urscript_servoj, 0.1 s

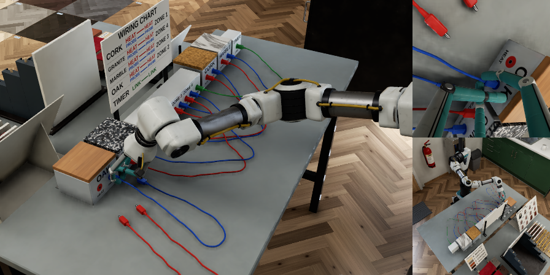R joints 75 18 -75 79 46 -83 65, 794 -52 45, 47 -5 -88, 88 -9 47, 23, tips 0 37 173, 8 2 201, -9 2 201. Torso joints 330. Base. Camera 246 740 936, 28 -73 -62, -93 -36 0
servoj([1.3138, 0.3091, -1.3173, 1.3840, 0.8086, -1.4537, 1.1259])
rq_move(221)
set_thumb([0.000, 0.037, 0.173])
set_index([0.008, 0.002, 0.201])
set_middle([-0.009, 0.002, 0.201])
set_torso([0.330])
set_base([0.000, 0.000, 0.0000])

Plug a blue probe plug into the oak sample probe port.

servoj([1.3107, 0.3194, -1.3305, 1.4045, 0.8003, -1.4471, 1.1465])
rq_move(202)
set_thumb([0.000, 0.037, 0.172])
set_index([0.011, 0.015, 0.203])
set_middle([-0.011, 0.014, 0.203])
set_torso([0.332])
